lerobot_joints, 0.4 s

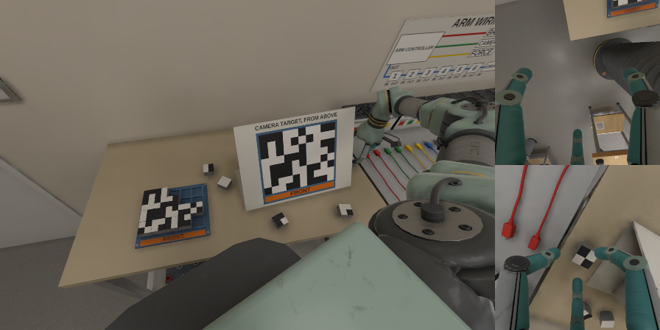R joints 53 79 -78 55 -104 79 61, 344 -711 68, 0 0 -100, 34 94 0, 60, tips 0 -38 147, 33 19 146, -33 19 146. L joints -8 127 15 117 -82 93 -87, 354 382 408, 0 0 -100, 0 -100 0, 142, tips 0 82 147, 71 -41 147, -71 -41 147. Torso joints 490. Base. Head -31 50. Camera 90 -41 671, 55 -33 -77, -52 -86 0
{"right_j1.pos": 53.5, "right_j2.pos": 78.8, "right_j3.pos": -77.6, "right_j4.pos": 54.9, "right_j5.pos": -103.9, "right_j6.pos": 79.0, "right_j7.pos": 60.9, "right_grip.pos": 43, "right_thumb_x.pos": 0.0, "right_thumb_y.pos": -38.0, "right_thumb_z.pos": 146.6, "right_index_x.pos": 33.4, "right_index_y.pos": 18.9, "right_index_z.pos": 146.4, "right_middle_x.pos": -33.3, "right_middle_y.pos": 19.0, "right_middle_z.pos": 146.4, "left_j1.pos": -8.0, "left_j2.pos": 127.4, "left_j3.pos": 14.8, "left_j4.pos": 116.7, "left_j5.pos": -82.3, "left_j6.pos": 93.0, "left_j7.pos": -87.3, "left_grip.pos": 100, "left_thumb_x.pos": 0.0, "left_thumb_y.pos": 82.0, "left_thumb_z.pos": 146.6, "left_index_x.pos": 71.1, "left_index_y.pos": -41.1, "left_index_z.pos": 146.5, "left_middle_x.pos": -71.1, "left_middle_y.pos": -41.0, "left_middle_z.pos": 146.5, "t1.pos": 489.7, "forward.pos": 0.0, "left.pos": 0.0, "turn_left.pos": 0.0, "pan.pos": -31.0, "tilt.pos": 50.1}

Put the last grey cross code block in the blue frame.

{"right_j1.pos": 51.4, "right_j2.pos": 77.3, "right_j3.pos": -77.5, "right_j4.pos": 53.0, "right_j5.pos": -102.2, "right_j6.pos": 76.7, "right_j7.pos": 61.4, "right_grip.pos": 43, "right_thumb_x.pos": 0.0, "right_thumb_y.pos": -38.2, "right_thumb_z.pos": 146.7, "right_index_x.pos": 33.2, "right_index_y.pos": 18.7, "right_index_z.pos": 146.4, "right_middle_x.pos": -33.4, "right_middle_y.pos": 19.1, "right_middle_z.pos": 146.4, "left_j1.pos": -8.1, "left_j2.pos": 127.4, "left_j3.pos": 14.9, "left_j4.pos": 116.6, "left_j5.pos": -82.3, "left_j6.pos": 93.0, "left_j7.pos": -87.3, "left_grip.pos": 100, "left_thumb_x.pos": 0.0, "left_thumb_y.pos": 82.0, "left_thumb_z.pos": 146.6, "left_index_x.pos": 71.1, "left_index_y.pos": -41.1, "left_index_z.pos": 146.5, "left_middle_x.pos": -71.1, "left_middle_y.pos": -41.0, "left_middle_z.pos": 146.5, "t1.pos": 489.7, "forward.pos": 0.0, "left.pos": 0.0, "turn_left.pos": 0.0, "pan.pos": -31.1, "tilt.pos": 50.1}
